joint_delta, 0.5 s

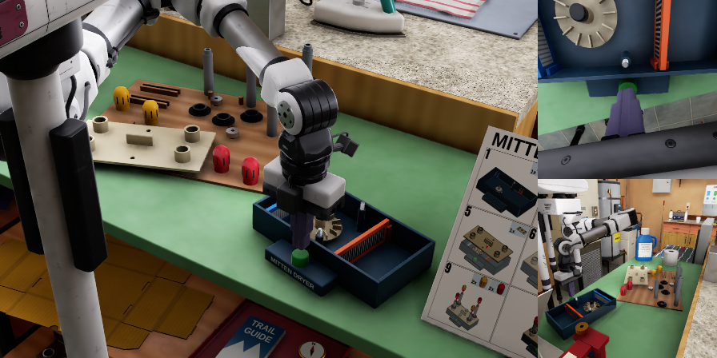R joints -10 105 97 132 84 75 -111, 446 -294 69, 1 0 -100, -17 -98 0, 0. Torso joints 612. Base. Camera -363 -627 768, 75 36 -56, 45 -90 2

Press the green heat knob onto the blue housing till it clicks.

R365512453552473516659526 B500500500
